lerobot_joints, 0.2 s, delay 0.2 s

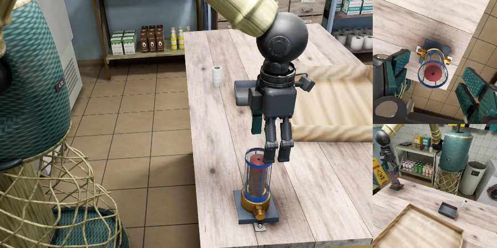R joints 144 -1 -11 94 10 -52 156, 788 -311 1060, -1 1 -100, 15 -99 -1, 88. Torso joints 613. Camera 676 -892 1511, -9 82 -57, 100 7 -5
{"j1.pos": 144.3, "j2.pos": -1.3, "j3.pos": -11.5, "j4.pos": 93.8, "j5.pos": 10.2, "j6.pos": -52.2, "j7.pos": 156.4, "grip.pos": 79, "t1.pos": 613.0}

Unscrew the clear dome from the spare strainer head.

{"j1.pos": 143.4, "j2.pos": -2.4, "j3.pos": -12.9, "j4.pos": 93.5, "j5.pos": 12.1, "j6.pos": -51.9, "j7.pos": 156.7, "grip.pos": 79, "t1.pos": 613.9}
